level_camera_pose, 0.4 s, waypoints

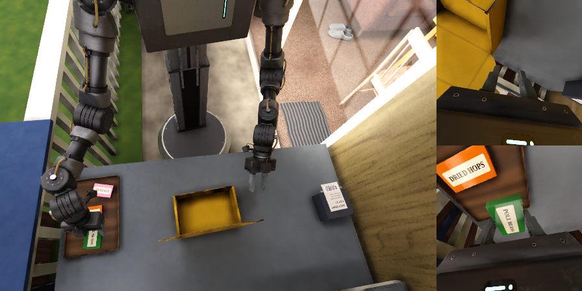R -375 922 46, 2 95 -31, 100 0 7, 58. L 221 880 212, -2 65 -76, 94 28 21, 40. Base. Camera 1023, 7 91 40, 100 -8 0
R406730261502595469600500507058 L555720303498565424594528521040 B500500500

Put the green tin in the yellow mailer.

R446725270505595469599500515056
